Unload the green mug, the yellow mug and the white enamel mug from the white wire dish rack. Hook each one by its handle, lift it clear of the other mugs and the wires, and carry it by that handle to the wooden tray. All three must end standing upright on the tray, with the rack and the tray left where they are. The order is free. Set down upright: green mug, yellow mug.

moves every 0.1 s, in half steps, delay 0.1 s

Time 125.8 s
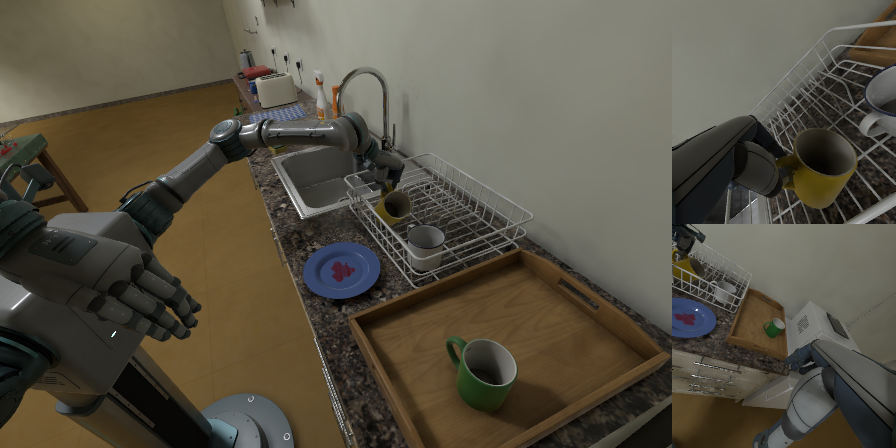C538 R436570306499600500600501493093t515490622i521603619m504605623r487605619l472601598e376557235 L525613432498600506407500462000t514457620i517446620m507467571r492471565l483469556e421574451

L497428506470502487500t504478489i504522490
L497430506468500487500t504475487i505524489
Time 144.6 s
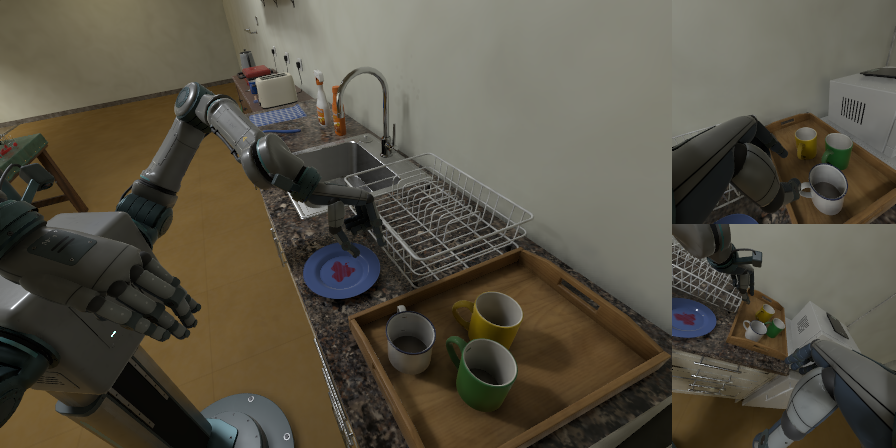C538 R436570306499600500600501493093t515490622i521603619m504605623r487605619l472601598e376557235 L503591351526584453405513471016t515477622i515428623m506464587r491469578l482468570e415548435

hold
hold
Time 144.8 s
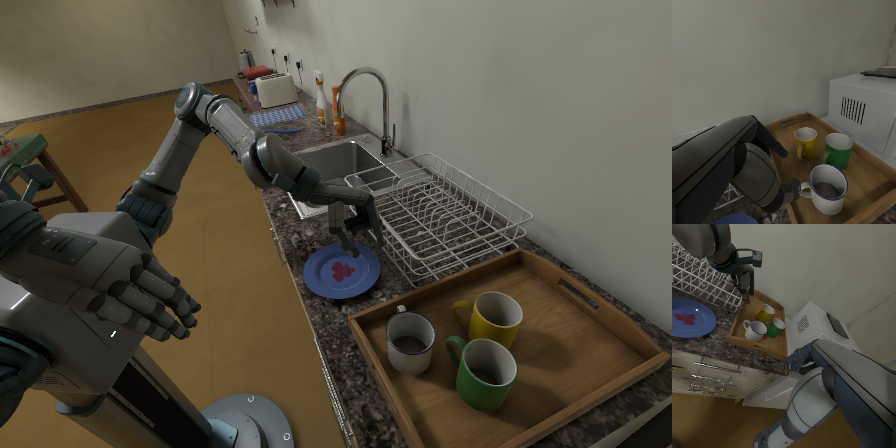C538 R436570306499600500600501493093t515490622i521603619m504605623r487605619l472601598e376557235 L504591351526584453405513471016t515477622i515428623m506464587r491469578l482468570e415548435

done
